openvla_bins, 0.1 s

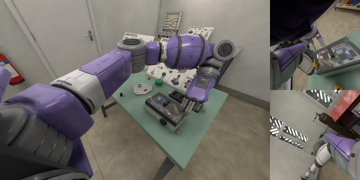R 454 -39 -145, 55 -54 63, 83 42 -36, 96, tips 15 -12 123, 21 106 124, 4 106 125, -13 107 122. L 206 74 374, 1 80 60, 60 -48 64, 18, tips 16 -30 124, 24 -63 125, 6 -62 125, -10 -42 56. Base. Head 49 37. Camera 376, 0 -79 -61

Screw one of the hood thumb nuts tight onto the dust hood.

128 128 128 128 128 128 255 128 128 128 128 128 128 128 128 128 128 128 128 128 128 128 128 161 153 8 128 128 128 128 128 128 128 128 128 128 128 128 128 128 128 128 128
